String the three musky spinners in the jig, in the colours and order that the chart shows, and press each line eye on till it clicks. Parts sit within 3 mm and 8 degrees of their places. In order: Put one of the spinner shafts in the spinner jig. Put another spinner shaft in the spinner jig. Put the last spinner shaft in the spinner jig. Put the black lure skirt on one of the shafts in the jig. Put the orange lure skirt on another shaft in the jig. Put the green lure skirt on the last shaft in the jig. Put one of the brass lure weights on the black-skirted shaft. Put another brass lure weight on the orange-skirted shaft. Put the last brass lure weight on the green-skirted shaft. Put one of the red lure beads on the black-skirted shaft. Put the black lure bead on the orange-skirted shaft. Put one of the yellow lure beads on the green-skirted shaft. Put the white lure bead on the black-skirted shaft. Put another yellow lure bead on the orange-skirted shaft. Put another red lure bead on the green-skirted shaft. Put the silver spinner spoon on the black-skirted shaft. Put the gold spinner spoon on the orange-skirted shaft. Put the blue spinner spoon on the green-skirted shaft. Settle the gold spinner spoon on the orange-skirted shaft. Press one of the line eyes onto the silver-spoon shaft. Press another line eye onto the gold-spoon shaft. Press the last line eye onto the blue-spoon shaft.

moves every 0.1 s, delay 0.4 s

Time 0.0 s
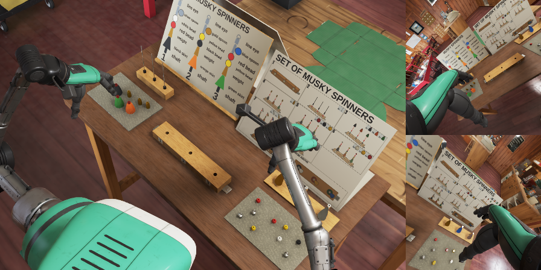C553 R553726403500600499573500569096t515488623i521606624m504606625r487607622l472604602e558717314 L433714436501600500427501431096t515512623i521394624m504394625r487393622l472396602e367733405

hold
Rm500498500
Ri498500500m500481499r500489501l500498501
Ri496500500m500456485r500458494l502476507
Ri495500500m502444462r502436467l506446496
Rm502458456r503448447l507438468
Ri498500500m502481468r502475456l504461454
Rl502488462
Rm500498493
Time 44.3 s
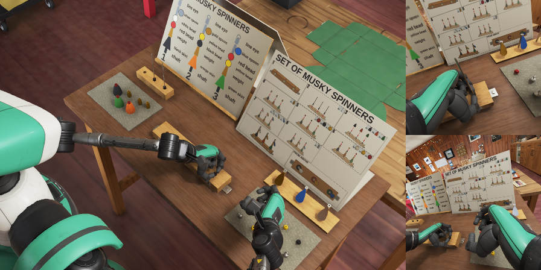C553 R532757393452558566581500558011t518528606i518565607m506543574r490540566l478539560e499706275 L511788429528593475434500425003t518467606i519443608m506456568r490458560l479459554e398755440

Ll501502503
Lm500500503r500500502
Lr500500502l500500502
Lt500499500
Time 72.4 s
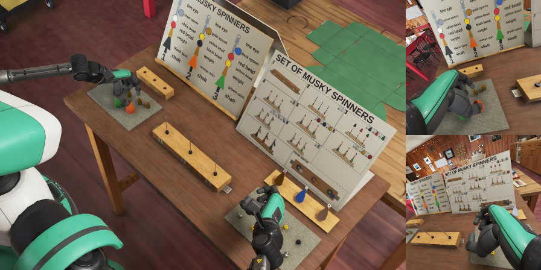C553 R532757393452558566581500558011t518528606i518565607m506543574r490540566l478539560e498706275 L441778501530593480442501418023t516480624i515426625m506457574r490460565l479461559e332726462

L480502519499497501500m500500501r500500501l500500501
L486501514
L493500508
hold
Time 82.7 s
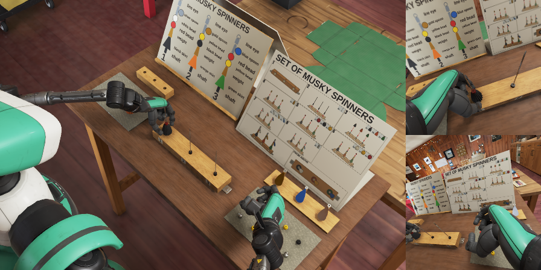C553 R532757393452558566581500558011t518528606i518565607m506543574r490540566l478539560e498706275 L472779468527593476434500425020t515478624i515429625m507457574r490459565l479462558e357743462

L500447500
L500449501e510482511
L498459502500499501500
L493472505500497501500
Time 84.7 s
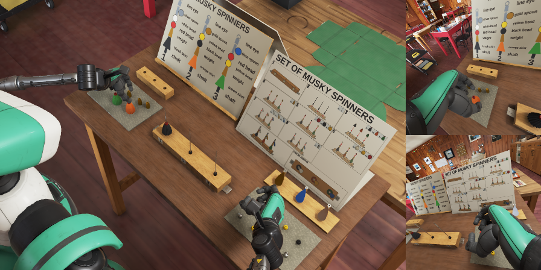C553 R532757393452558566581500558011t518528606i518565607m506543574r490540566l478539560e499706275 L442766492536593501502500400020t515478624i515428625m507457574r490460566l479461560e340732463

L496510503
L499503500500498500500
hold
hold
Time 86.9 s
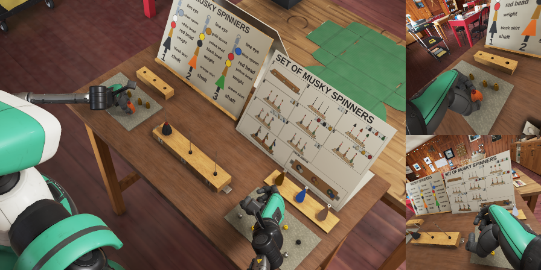C553 R532757393452558566581500558011t518528606i518565607m506543574r490540566l478539560e499706275 L439787497535593508523500403014t515473624i515433625m507457574r490460566l479461560e343741459

Lt501491498i501509498m500500497l501500497
Lm500500497r500500497
Lt500491498m500500497r500500497l501499498
Lm500500497l500500498
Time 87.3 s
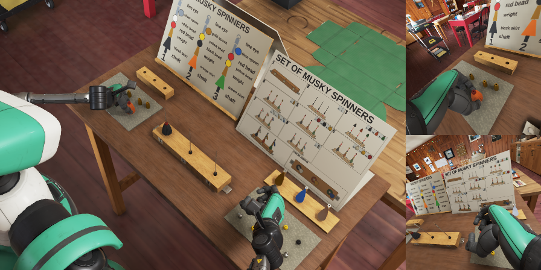C553 R532757393452558566581500558011t518528606i518565607m506543574r490540566l478539560e499706275 L439787497535593508523500403012t515472624i515434625m507457574r490460566l479461559e343741460

L500499500m500500497r500500497l500500498
L500493500
L500486500m500500497r500499497l500499498
L500475500
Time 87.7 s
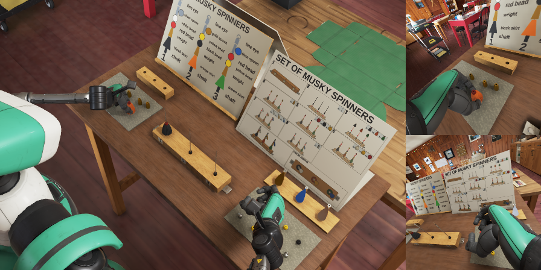C553 R532757393452558566581500558011t518528606i518565607m506543574r490540566l478539560e499706275 L439787497535593508523500403011t515472624i515435625m507456570r490460562l479460556e343741459

L500466500m500500497r499499498l500499498e501489508
L502459498e504488509
L505459496500501501500
L508466493500505501500m500499499r500499499l500499499
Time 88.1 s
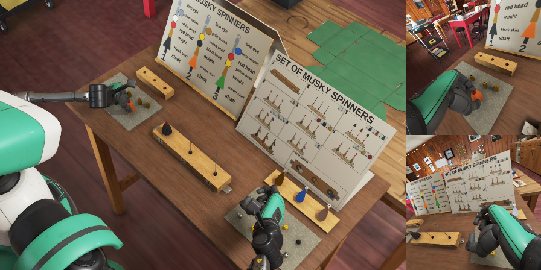C553 R532757393452558566581500558011t518528606i518565607m506543574r490540566l478539560e499706275 L439785497535593508523500403011t515472624i515435625m507456567r491459559l479460554e343740460

L512474490500510500500
L518474485500514500500
L525469479500517500500
L530469475500519500500
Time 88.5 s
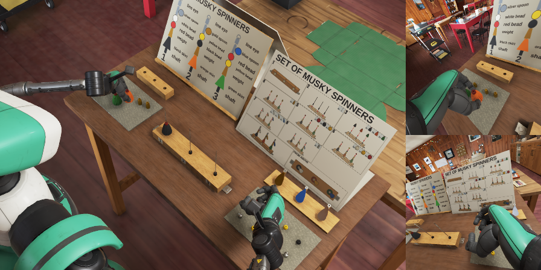C553 R532757393452558566581500558011t518528606i518565607m506543574r490540566l478539560e498706275 L440770496535593508523500403011t515472624i515435625m507456564r490459557l478459552e344736463

L532472473500520500500
L533477472499520500500e523498506
L533482471499520499500
L534488470500520499500
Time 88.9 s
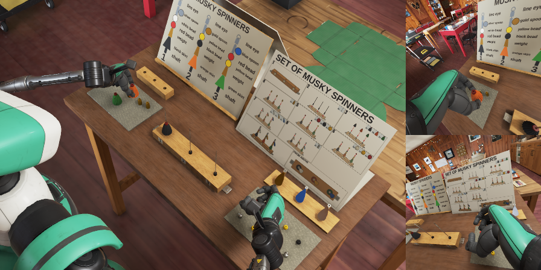C553 R532757393452558566581500558011t518528606i518565607m506543574r490540566l478539560e498706275 L447758490535594502505500400012t515472624i515435625m507455563r490458556l478458551e348735465

L534494469500519500500
L536497469500519500500
L538500468500519499500
L538502467500519499500
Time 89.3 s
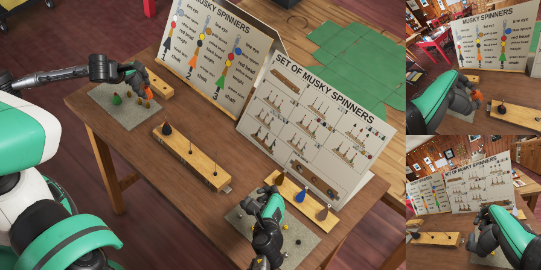C553 R532757393452558566581500558011t518528606i518565607m506543574r490540566l478539560e499706275 L460748478534594492477500403012t515472624i515435625m507455563r490458556l478458551e358734467

L535502469500518499500
L527502476499514500500
L518501484499510500500e514498498
L508500492
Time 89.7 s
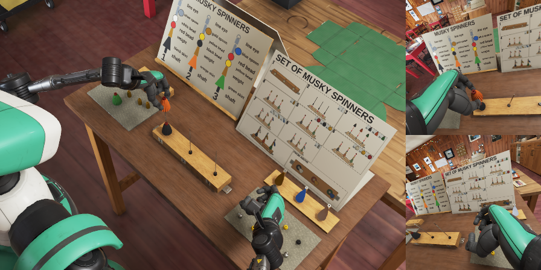C553 R532757393452558566581500558011t518528606i518565607m506543574r490540566l478539560e499706275 L475747464531594483452500412012t515472624i515435625m507455563r490458556l478458551e371737466

L502499498
L500500500500500499500
L500500500
hold
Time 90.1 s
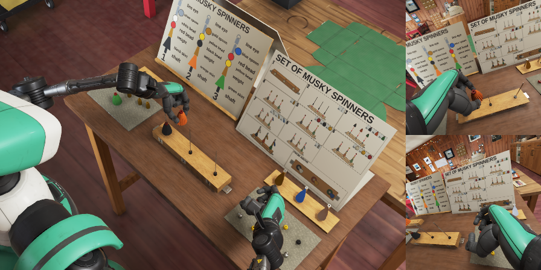C553 R532757393452558566581500558011t518528606i518565607m506543574r490540566l478539560e499706275 L486748453526594476435499424012t515472624i515435625m507455563r490458556l478458551e381737464

hold
L501500499
L502500498
L504500497
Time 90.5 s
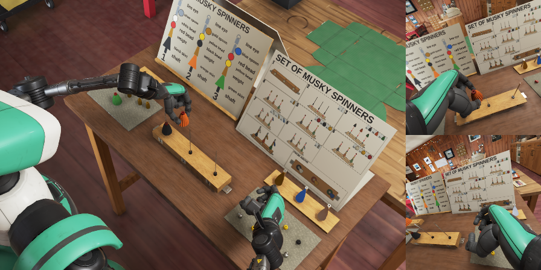C553 R532757393452558566581500558011t518528606i518565607m506543574r490540566l478539560e499706275 L487748453527593476434500425012t515472624i515435625m507455563r490458556l478458551e381737464

L504500497
L504500496
L504500497
L504500497
L504500496t499491498r500499499
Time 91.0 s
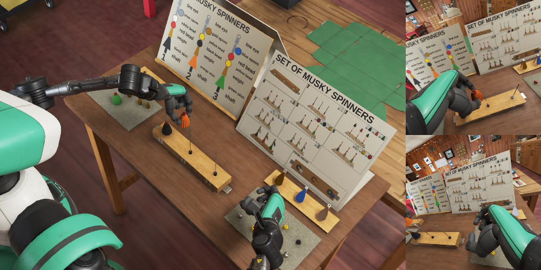C553 R532757393452558566581500558011t518528606i518565607m506543574r490540566l478539560e499706275 L488748452527593476434500425012t515472624i515435625m507455563r490458556l478458551e382737464

L504500496
L504500496
L504501497
L503501498
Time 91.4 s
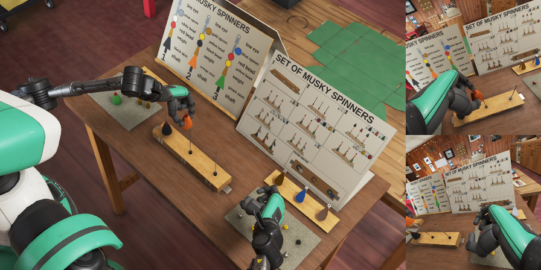C553 R532757393452558566581500558011t518528606i518565607m506543574r490540566l478539560e499706275 L489748451527593476434500425012t515472624i515435625m507455563r490458556l478458551e384737463

L502503499
L500504499
L500505499
L499505500
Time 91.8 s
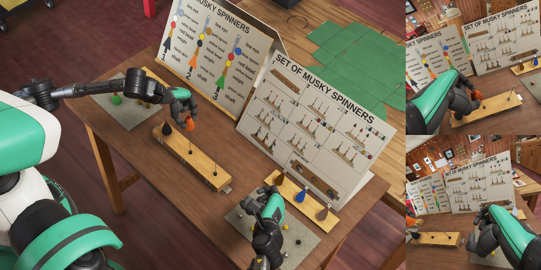C553 R532757393452558566581500558011t518528606i518565607m506543574r490540566l478539560e499706275 L491748449527593476434500425011t514472624i515435625m507455563r490457556l478458551e386738462

L500506500
L500505500
L500503500
hold
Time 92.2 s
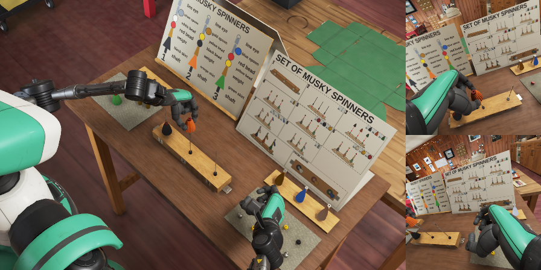C553 R532757393452558566581500558011t518528606i518565607m506543574r490540566l478539560e499706275 L492750449527593476434500425011t514472624i515435625m507455563r490457556l478458551e386738462

hold
hold
hold
L500507500
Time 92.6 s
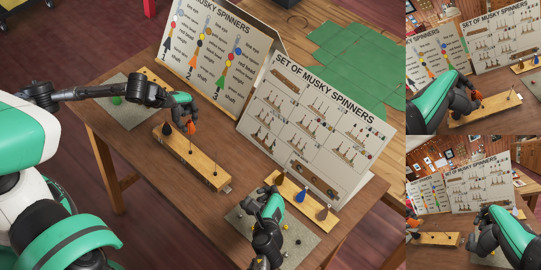C553 R532757393452558566581500558011t518528606i518565607m506543574r490540566l478539560e499706275 L492752449527593476434500425011t514472624i515435625m507455563r490457556l478458551e385739462

L500516500
L500527500
L500532500
L499535500
L499535500e491509496
L499534500
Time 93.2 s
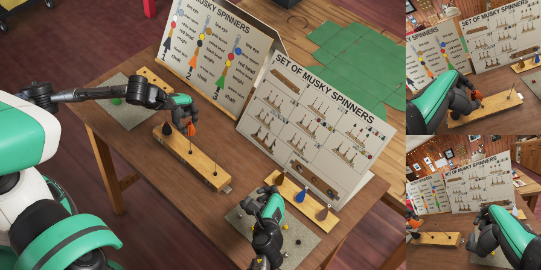C553 R532757393452558566581500558011t518528606i518565607m506543574r490540566l478539560e499706275 L492755449527593476434500425011t514472624i515435625m507455563r490457556l478458551e384740461

L500531500
L500524500
L500515500t501494498i501507498
Lt500498500i500502500
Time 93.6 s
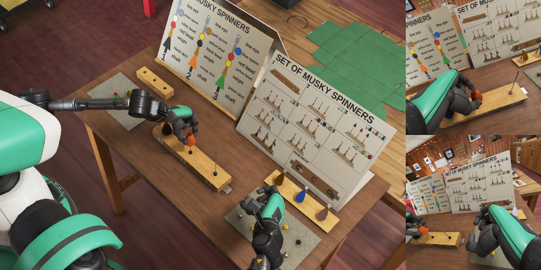C553 R532757393452558566581500558011t518528606i518565607m506543574r490540566l478539560e499706275 L492769449527593476434500425011t514472624i515435625m507455563r490457556l478458551e381745459

Lt500501500i500499500
Lt500501500i500498500
Lt500502500i500498500
Lt500502500i500498500
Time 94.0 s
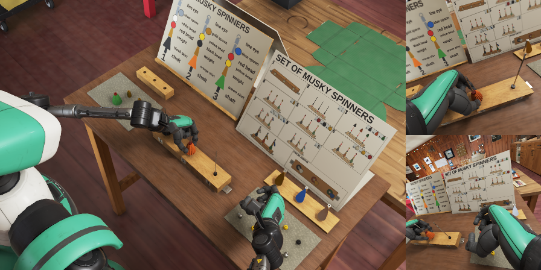C553 R532757393452558566581500558011t518528606i518565607m506543574r490540566l478539560e499706275 L492779449527593476434500425012t514472624i515435625m507455563r490457556l478458551e379748457

Lt500505500i500495500m500500502r500501501l500501501
Lm500501506r500501502l500500503
Lt501503500m500502507r500502506l501502505
Lm499501507r500501504l500501503
Lm499500505l501502505
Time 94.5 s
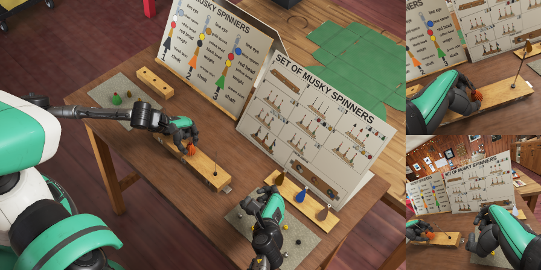C553 R532757393452558566581500558011t518528606i518565607m506543574r490540566l478539560e499706275 L492779449527593476434500425015t514474624i515433626m507455563r490457556l478458551e379748457

Lm499499504r500502503
Lr500502503l501501503
Lr500501503l500500502
Lm500500501r500500502
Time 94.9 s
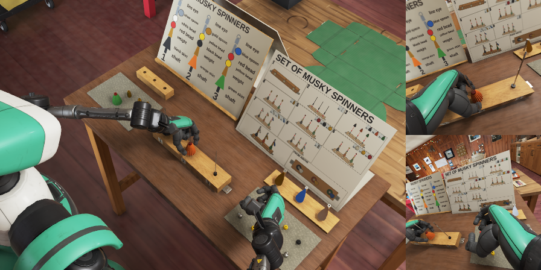C553 R532757393452558566581500558011t518528606i518565607m506543574r490540566l478539560e499706275 L492779449527593476434500425021t515478624i515428626m507457570r490459560l478460555e379748457

L500499500
L500491500r500499501
L500481500r500499501
L500466500
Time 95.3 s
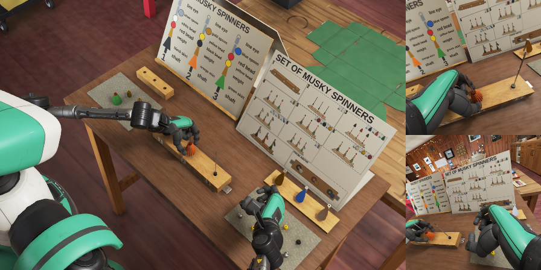C553 R532757393452558566581500558011t518528606i518565607m506543574r490540566l478539560e499706275 L492779449527593476434500425021t515478624i515428626m506457574r490461564l479461559e379748457

L500455500r500500501
L500449500e512482511
L499450500e512480511
L496458503
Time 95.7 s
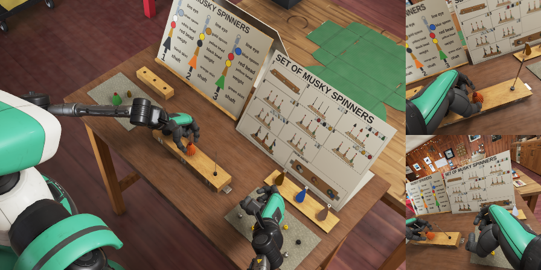C553 R532757393452558566581500558011t518528606i518565607m506543574r490540566l478539560e499706275 L492774449527593476434500425021t515478624i515428626m506457574r490460565l478461560e379747458

L490468508
L479483518500498501500
L468493528500497500500
L460500535500497500500
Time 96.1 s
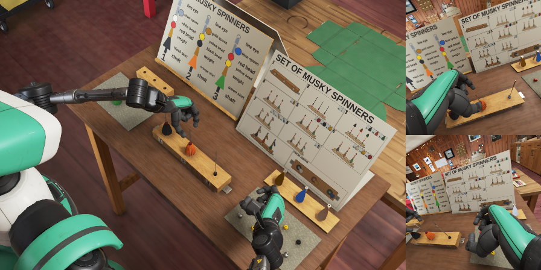C553 R532757393452558566581500558011t518528606i518565607m506543574r490540566l478539560e499706275 L491754449527593476434500425021t515478624i515428626m506457574r490460566l478461560e383741461

L457501537500498500500
L457501537500498500500
L457503537500497500500e449486503
L457507537500497500500
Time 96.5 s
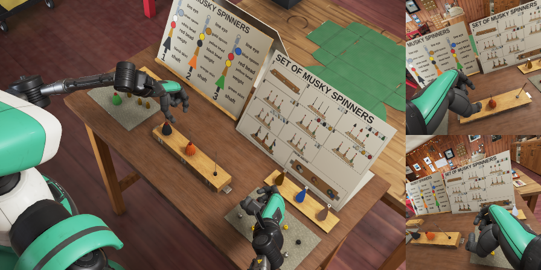C553 R532757393452558566581500558011t518528606i518565607m506543574r490540566l478539560e499706275 L482748458528593477436500423021t515478624i515428626m506457574r490460566l478461560e378737465

L457511537499497501500
L458515536499497501500
L459520536500497500500
L460524534500497500500
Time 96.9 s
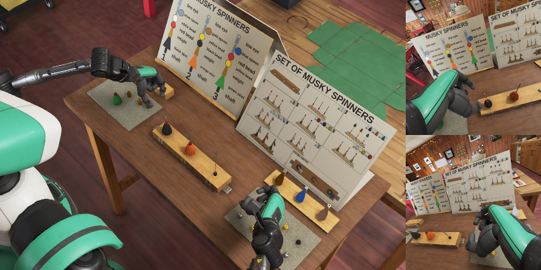C553 R532757393452558566581500558011t518528606i518565607m506543574r490540566l478539560e498706275 L464749473529593479439501421021t515478624i515428626m506457574r490460566l478461560e357734467

L461527533500497500500
L462529532500497500500
L463531532500496500500
L465533530
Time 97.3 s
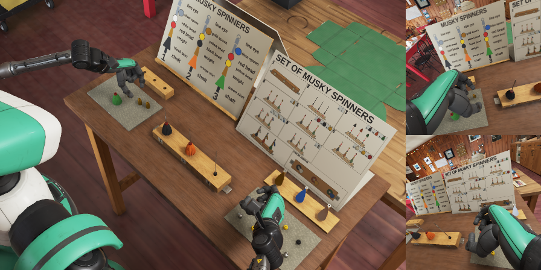C553 R532757393452558566581500558011t518528606i518565607m506543574r490540566l478539560e498706275 L448756488529593479442500419021t515478624i515428626m506457574r490460566l478461560e338726465

L468534526500497500500
L476528519
L485519513
L493510506
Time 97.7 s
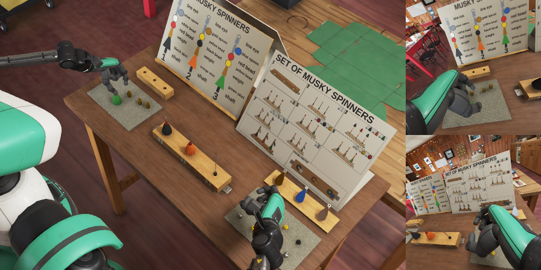C553 R532757393452558566581500558011t518528606i518565607m506543574r490540566l478539560e498706275 L433768502530593481446500416021t515478624i515428626m506457574r490460566l478461560e326716461

hold
hold
hold
L502505499
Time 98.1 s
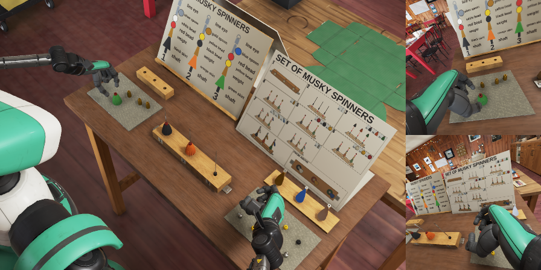C553 R532757393452558566581500558011t518528606i518565607m506543574r490540566l478539560e498706275 L424778509531593481447500415021t515478624i515428626m506457574r490460566l478461560e323712460

L504511497
L506517496
L506519496
L505516496
L504511497
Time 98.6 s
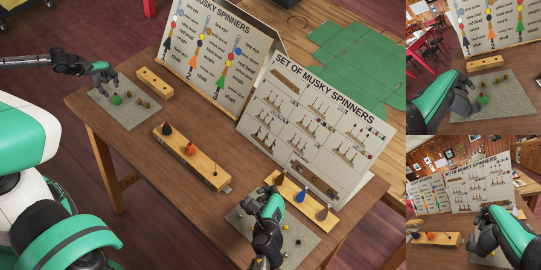C553 R532757393452558566581500558011t518528606i518565607m506543574r490540566l478539560e498706275 L424779509531593481447500415021t515478624i515428626m506457574r490460566l478461560e323713460

hold
hold
hold
Lt500497500i500504500
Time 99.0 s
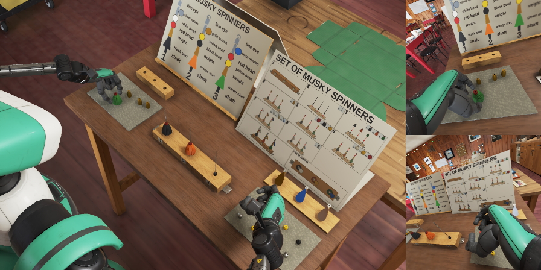C553 R532757393452558566581500558011t518528606i518565607m506543574r490540566l478539560e498706275 L426786508531593481447500415021t515478624i515428626m506457574r490460566l478461560e325719460

Lt500495500i500506500
Lt500495500i500506500
Lt500495500i500506500
Lt500496500i500506500
Lt500496500i500506500
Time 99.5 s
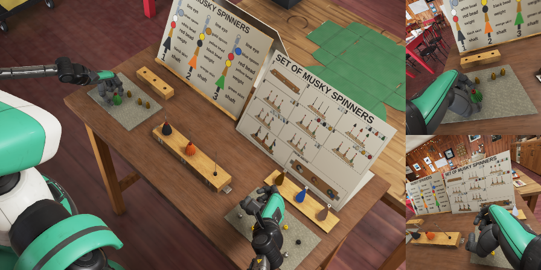C553 R532757393452558566581500558011t518528606i518565607m506543574r490540566l478539560e498706275 L427787507531593481448500415021t515478624i515428626m506457574r490460566l478461560e325720460

Lt500497499i500505498
Lt501493498i501508497m500500497r500499498l501500498
Lt501491497i502509497r500500497
Lt501490498m500500497l501500497
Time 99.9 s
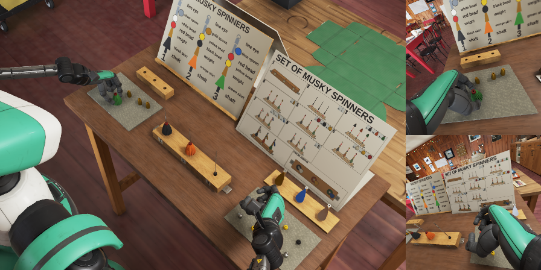C553 R532757393452558566581500558011t518528606i518565607m506543574r490540566l478539560e498706275 L427787507531593481448500415012t515473625i515434626m506457574r490460566l478461560e325720460

Li501508498m500500497r500500497
Lm500500497r500500497l501500497
Lm500500497
L500499500m500500497r500500497l500500498
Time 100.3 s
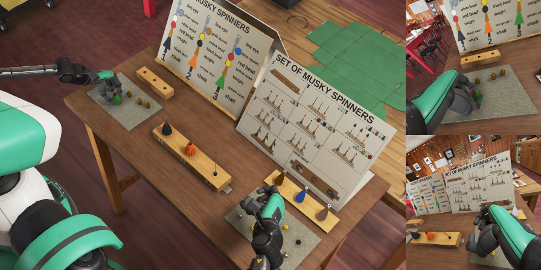C553 R532757393452558566581500558011t518528606i518565607m506543574r490540566l478539560e498706275 L427787507531593481448500415011t515473624i515436625m506457572r490460564l479461558e325720460

L500494500i501509498m500500497l500500498
L500486500
L500473500m500500497r499499498l500499498
L500463499
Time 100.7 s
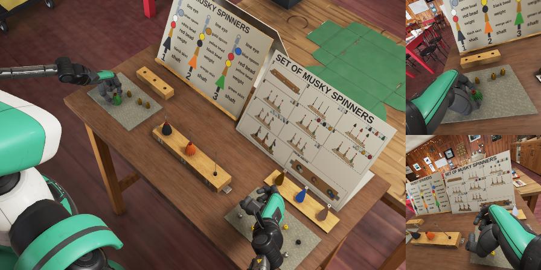C553 R532757393452558566581500558011t518528606i518565607m506543574r490540566l478539560e498706275 L427787507531593481448500415011t515472624i515436625m506456569r491460561l480461555e325720460

L504457497
L509457492m500499498r500499499l500499499
L520462482500501500500
L530468473500502500500e512513506
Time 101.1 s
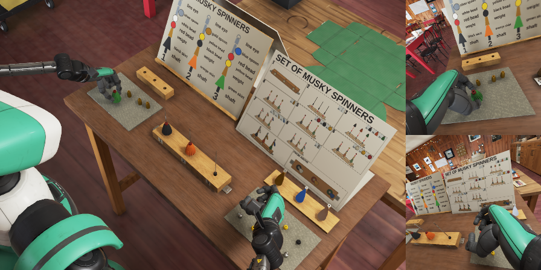C553 R532757393452558566581500558011t518528606i518565607m506543574r490540566l478539560e498706275 L427782507531593481448500415011t515472624i515436626m506456566r491460559l479460553e324717460

L536472468500503500500r500499499l500499499
L538472466500503500500
L539473465500503500500
L539475465
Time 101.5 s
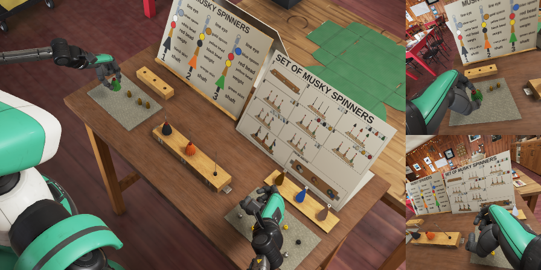C553 R532757393452558566581500558011t518528606i518565607m506543574r490540566l478539560e498706275 L430765504530593482447500415011t515472624i515436626m506456563r490459557l478459552e324712461

L540479464500502500500
L541483462500503500500
L543488462500503500500
L543493461500503500500
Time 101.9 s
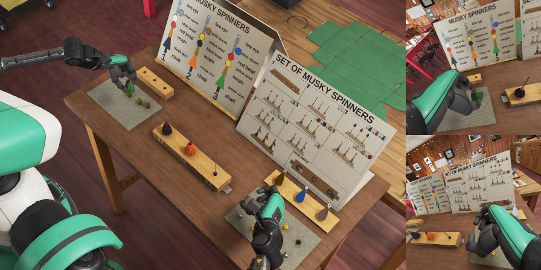C553 R532757393452558566581500558011t518528606i518565607m506543574r490540566l478539560e498706275 L445754490530593480444500417011t515472624i515436626m506455563r490458556l478458551e334723464

L543498461500503500500
L542500461500503500500
L542501461500503500500e548506494
L542501461e548503492
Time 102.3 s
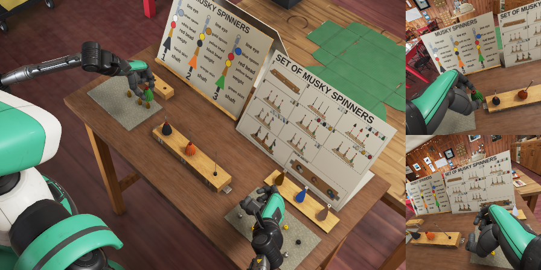C553 R532757393452558566581500558011t518528606i518565607m506543574r490540566l478539560e498706275 L462747475529593479442500419011t515472624i515436626m506455563r490458556l478458551e353732467

L543501461500502499500e547502489
L542502461500503499500
L541501462500503499500
L539501464500502500500
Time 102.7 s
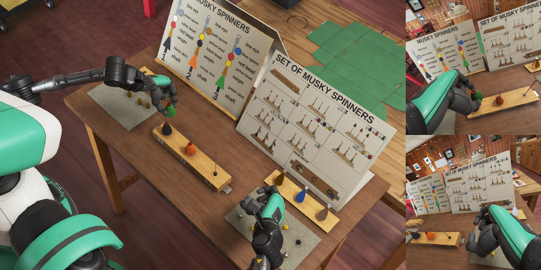C553 R532757393452558566581500558011t518528606i518565607m506543574r490540566l478539560e498706275 L479747458528594478438500421011t515472624i515436626m506455563r490458556l478458551e374737466

L531500471500502500500
L520500481
L509500492
hold
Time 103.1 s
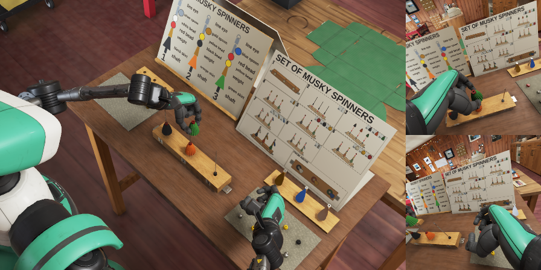C553 R532757393452558566581500558011t518528606i518565607m506543574r490540566l478539560e499706275 L496748442527593477435500424011t515472624i515436626m506455563r490458556l478458551e393738460

L499500500500500499500
hold
hold
L502500499
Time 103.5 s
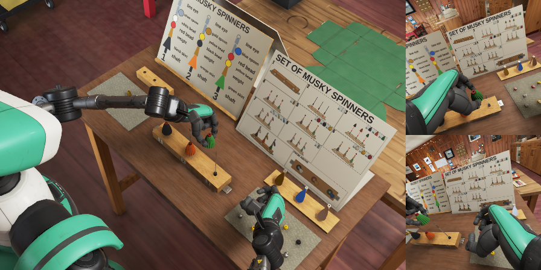C553 R532757393452558566581500558011t518528606i518565607m506543574r490540566l478539560e499706275 L506748433526594476434500425011t515472624i515436626m506455563r490458556l478458551e403737454

L503500498
L504500496
L505500496
L505500496
